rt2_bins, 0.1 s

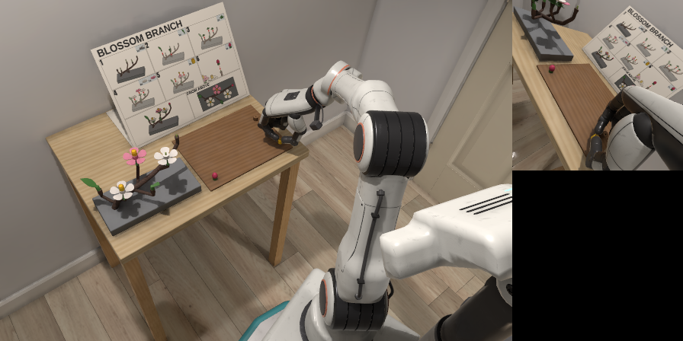R 469 -350 41, 0 0 -100, 98 18 0, 0, tips 25 49 155, 27 76 157, 9 62 92, -14 59 82, -31 58 74. Base. Camera 44 412 997, 34 -52 -79, -80 -59 4

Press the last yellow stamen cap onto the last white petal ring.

0 134 143 141 128 128 128 255 128 128 128 128 128 128 128 128 128 128 129 127 128 128 128 128 128 128
